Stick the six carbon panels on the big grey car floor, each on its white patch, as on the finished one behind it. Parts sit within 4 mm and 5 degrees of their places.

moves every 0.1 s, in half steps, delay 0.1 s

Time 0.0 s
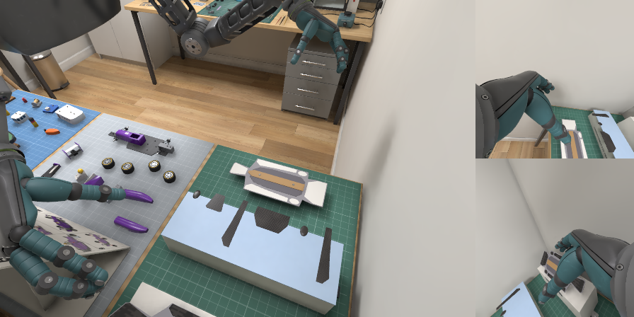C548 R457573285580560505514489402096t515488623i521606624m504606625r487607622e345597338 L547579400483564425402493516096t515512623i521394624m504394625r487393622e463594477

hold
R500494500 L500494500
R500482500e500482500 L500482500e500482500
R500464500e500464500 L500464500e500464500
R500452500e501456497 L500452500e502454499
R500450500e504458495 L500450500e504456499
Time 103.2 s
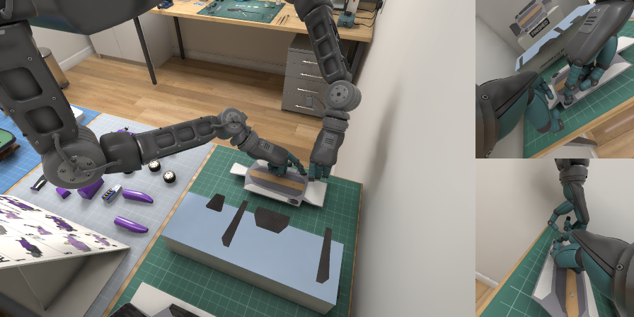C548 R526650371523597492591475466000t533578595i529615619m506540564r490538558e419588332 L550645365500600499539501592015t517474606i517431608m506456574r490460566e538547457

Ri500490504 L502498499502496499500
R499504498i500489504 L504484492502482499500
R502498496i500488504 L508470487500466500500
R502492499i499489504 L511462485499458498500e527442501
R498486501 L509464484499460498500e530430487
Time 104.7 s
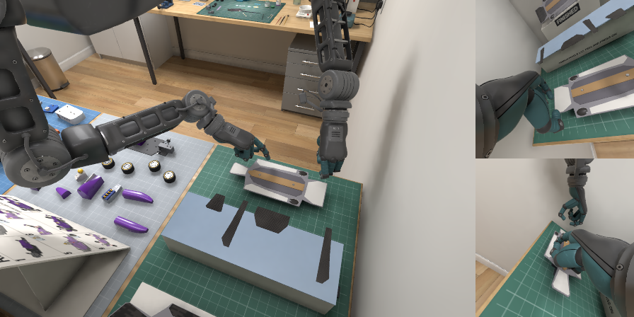C548 R500644381520598493592479466000t533578595i529610621m506540564r490538558e402586332 L553637361501600499509501600015t517474606i517431608m506456574r490460566e545533456

R427498531499500503500e457486505
R436498527e463488503
R462498516501500502500
R487500506
hold
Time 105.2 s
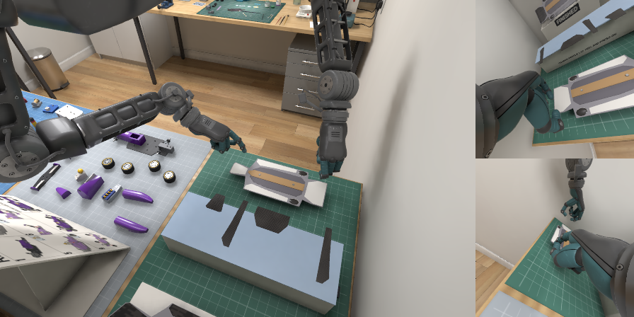C548 R485643387518598493592481466000t533578595i529610621m506540564r490538558e392583332 L552637361501600499509501600015t517474606i517431608m506456574r490460566e544533455

hold
hold
Lt500503504i499496506
Lt501512514i498485515
Lt500525518i498472517
Lt499529513i499469509
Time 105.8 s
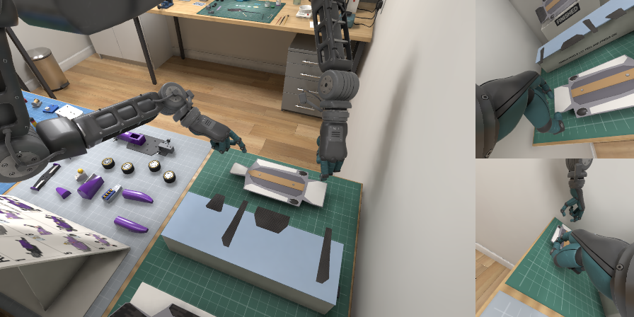C548 R485643387518598493592481466000t533578595i529610621m506540564r490538558e392583333 L553637361501600499509501600027t518481615i515421619m506456574r490460566e544533455

Lt498525504
hold
Lt499507499
Lt499504499
hold
L499500496501494502500t499487501i500509501
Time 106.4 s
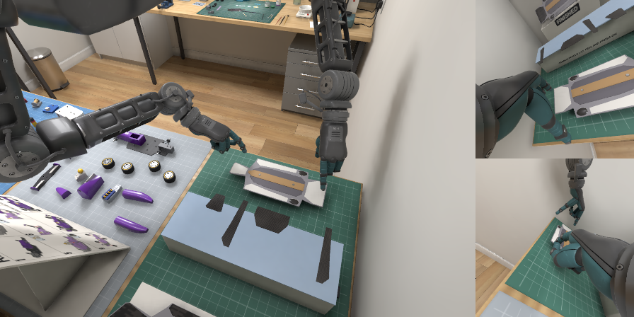C548 R485643387518598493592481466000t533578595i529610621m506540564r490538558e392583333 L553637361501600499509501600071t515512623i515395624m506456574r490460566e544533455

L499496488506478505500t499489501i500512501e507478475
L501492480513464508500t500486501i500513501e504486473
L501488473516454509500t500489500i500513500e496510481
L500490471517446510500t500488500i500513500
L501490470518442512500t500488500i500512500
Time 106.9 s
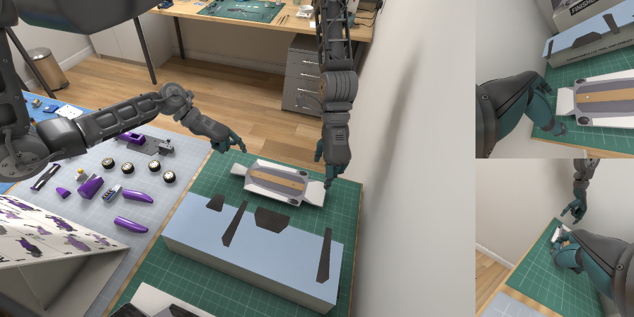C548 R485643387518598493592481466000t533578595i529610621m506540564r490538558e392583333 L552635357493599508481491598045t515495625i515413625m506456574r490460566e544533450

L503486469518440512500t500489500i500512500
L500488468518440512500t500490500i500512500
L501488470518442512500t500491500i500512500
L500488471519442514500t500491500i500507500e490500444
L500490471521442512500t500490500i500505500e486500437
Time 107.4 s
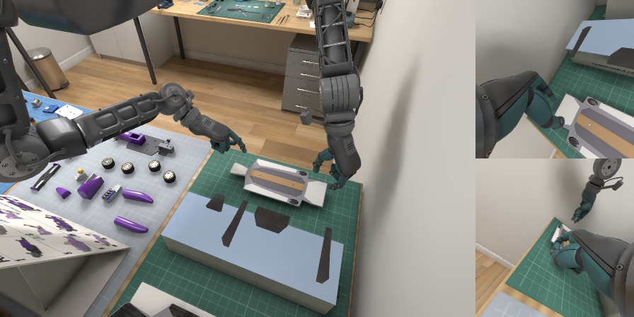C548 R485643387518598493592481466000t533578595i529610621m506540564r490538558e392583333 L552632350476596516440473575022t515480625i515429625m506456574r490460566e543535441

L501490470520444511500t500499499i500503499e483502439
L500490471516444513500t500499500i500501500e480504446
L499492474509442513500t500497499i500503499e482508459
L499496477502442513500t501490498i501508498m500500498r500500498e485510474
L498502479493444515500t500499500i500500501m500500499r500500499e492514491
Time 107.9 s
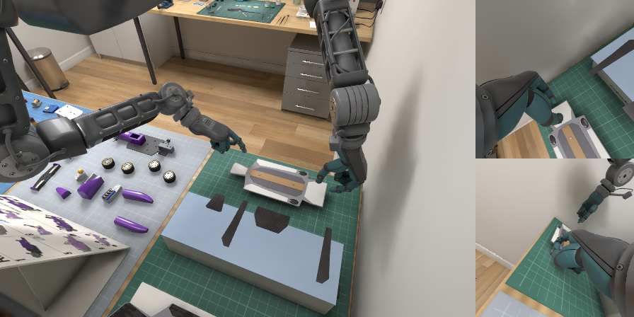C548 R485643387518598493592481466000t533578595i529610621m506540564r490538558e392583333 L551629342456589512416455530014t515474624i515434625m506456574r490460566e538536427

L500504478486444515500t500499500i500500501e495516503
L499506481483442514500t499503501i499497501m500500501r500500501e497518514
L496504481483442514500t500500501e497518514
L496506481483444514500e497518514
L496506481483444514500
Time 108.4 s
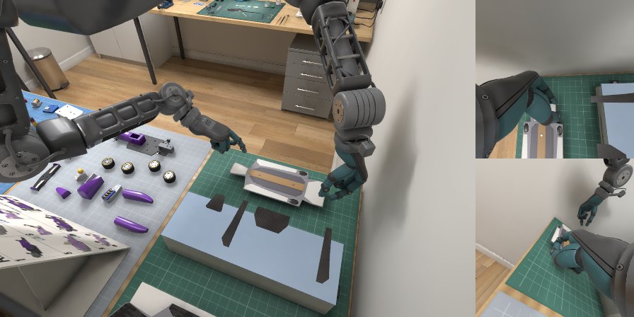C548 R485643387518598493592481466000t533578595i529610621m506540564r490538558e392583333 L550630335447581475418443490010t515471624i515436625m506456574r490460566e537541427

L495506479483442514500
L493506478483442514500
L493506478483442514500
L494506480483442514500
L491506477485444513500e489516502
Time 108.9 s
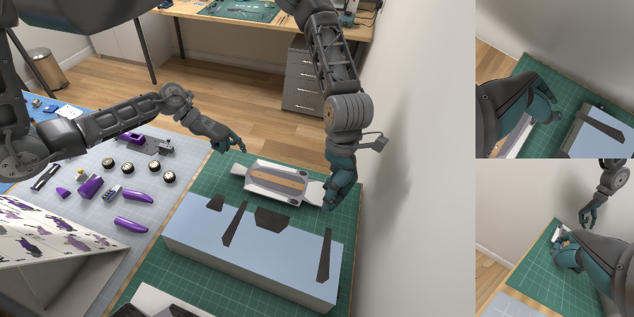C548 R485643387518598493592481466000t533578595i529610621m506540564r490538558e392583333 L549631328460568438440430461009t515470625i515436625m506456574r490460566e535547431

L489506474485450510500
L486504466488460508500
L483504465491470508500
L483502465493480505500
L489502474497488502500
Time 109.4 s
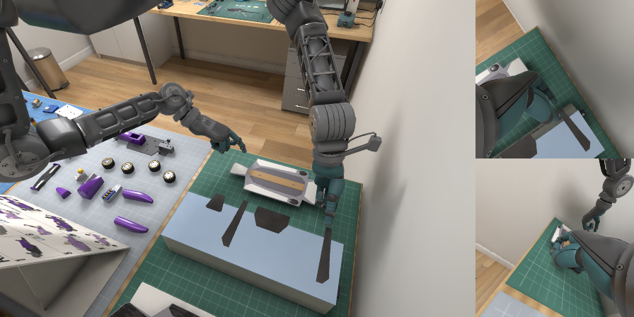C548 R485643387518598493592481466000t533578595i529610621m506540564r490538558e392583333 L547632320484556419467420450009t515470625i515436625m506456574r490460566e531551429

L494500485
hold
R500500500
hold
Lt500494500i500504500
hold
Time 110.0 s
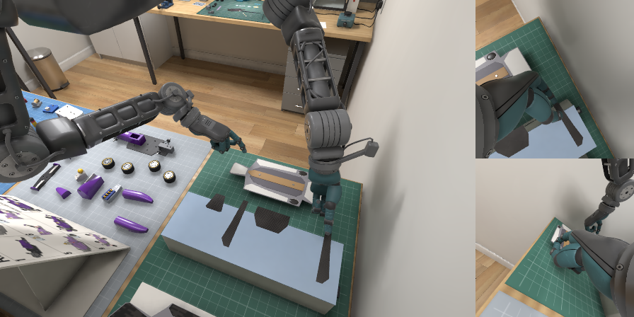C548 R485643387518598493592481466000t533578595i529610621m506540564r490538558e392583333 L546632316488555417470419450009t515470625i515436625m506456574r490460566e529552426

Lt500494500i500504500
Lt500494499i501505500
Lt500495500
Lt500495500i501505500
Lt500496500i500505500
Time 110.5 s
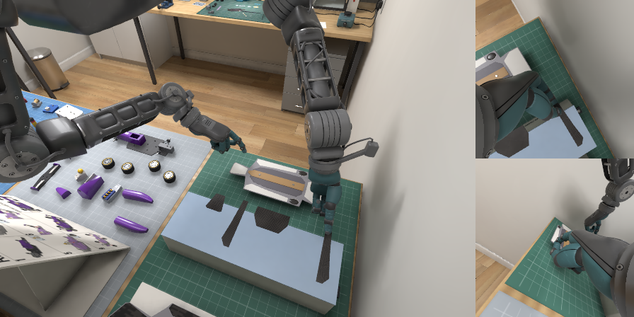C548 R485643387518598493592481466000t533578595i529610621m506540564r490538558e392583333 L546632316488555418470419450000t515462624i516442625m506456574r490460566e529552426

Lt500496500i500505500
Lt500497499i500502499
Lt501492497i501506497m500500499r500500499
Lt501488495i502510495m500500497r500500497
L500500500t501488496i502511496
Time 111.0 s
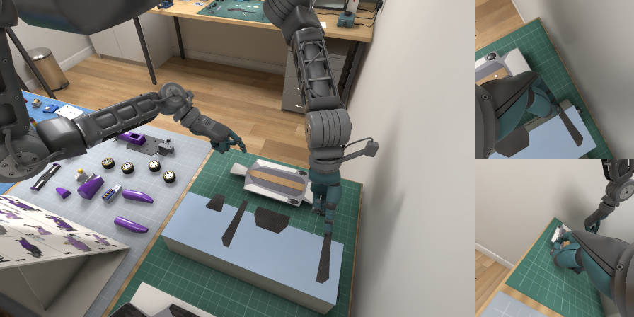C548 R485643387518598493592481466000t533578595i529610621m506540564r490538558e392583333 L546632316488555417470419450000t515459625i516445626m506456574r490460566e529552426

Lm500500497r500500497
Lm500500497r500500497
Lm500500497
Lm500500497r500500497
Lm500500497r500500497
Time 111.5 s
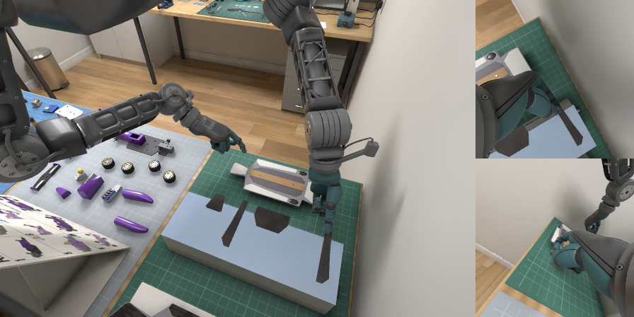C548 R485643387518598493592481466000t533578595i529610621m506540564r490538558e392583333 L546632316488555417470419450000t515458624i516446625m506456569r490459561e529552426

hold
Lm500500497r500499497
hold
hold
Lm500499498r500499499
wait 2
L500498500
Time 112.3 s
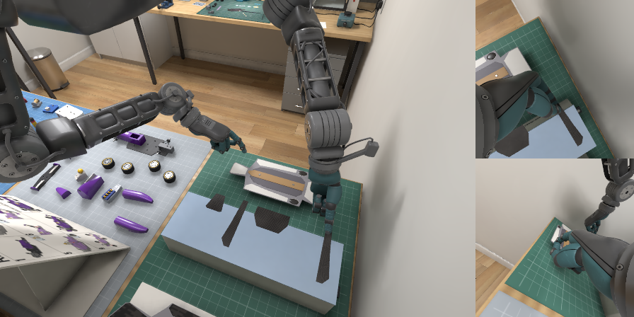C548 R485643387518598493592481466000t533578595i529610621m506540564r490538558e392583333 L546632316488555417470419450000t515458624i516446625m507455564r490458556e529552426

L499492498
L498482497
L496470491
L495458489e515478497
L495444489
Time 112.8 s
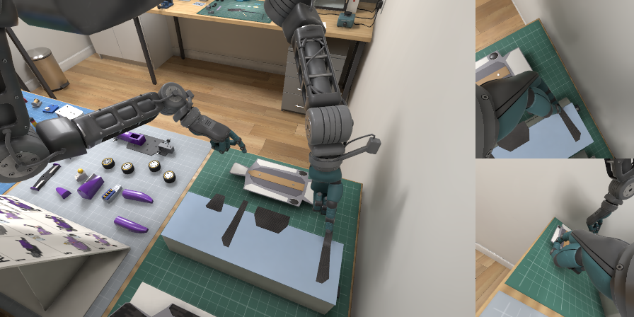C548 R485643387518598493592481466000t533578595i529610621m506540564r490538558e392583332 L545628315488555418470419450000t515458624i517446625m507455563r490458556e530551426

L499436496
L504436509
L508442529500506500500
L506450547501520502500e533472555
L500464560501534502500e531474563
